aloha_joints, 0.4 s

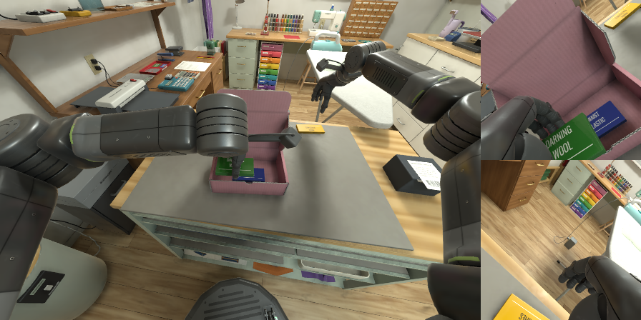R joints 114 43 -107 47 94 -57 13, 712 -437 141, 0 0 -100, 99 -14 0, 77, tips 15 1 124, 21 93 126, 4 93 125, -13 93 122, -28 94 107. L joints 102 12 -78 114 60 -100 85, 434 -57 139, 0 0 -100, -98 19 0, 53, tips 15 -13 124, 21 -80 125, 4 -81 125, -12 -81 121, -28 -78 109. Torso joints 186. Base. Head -9 39. Camera 158 -16 467, 66 -12 -74, -16 -99 2
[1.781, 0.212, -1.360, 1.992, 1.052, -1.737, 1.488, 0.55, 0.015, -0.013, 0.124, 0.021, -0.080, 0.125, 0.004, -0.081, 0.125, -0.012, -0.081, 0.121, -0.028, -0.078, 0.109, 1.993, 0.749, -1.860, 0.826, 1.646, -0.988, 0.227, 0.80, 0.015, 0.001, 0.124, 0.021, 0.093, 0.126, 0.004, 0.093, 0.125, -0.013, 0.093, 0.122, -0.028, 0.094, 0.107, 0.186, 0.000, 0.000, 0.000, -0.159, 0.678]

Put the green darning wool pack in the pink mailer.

[1.737, 0.088, -1.477, 1.742, 0.949, -1.577, 1.431, 0.40, 0.015, -0.024, 0.123, 0.020, -0.074, 0.125, 0.004, -0.078, 0.125, -0.012, -0.080, 0.122, -0.028, -0.079, 0.109, 1.933, 0.774, -1.867, 0.869, 1.613, -0.922, 0.276, 0.80, 0.015, 0.001, 0.124, 0.021, 0.093, 0.126, 0.004, 0.093, 0.125, -0.013, 0.094, 0.122, -0.027, 0.094, 0.107, 0.187, 0.000, 0.000, 0.000, -0.159, 0.677]
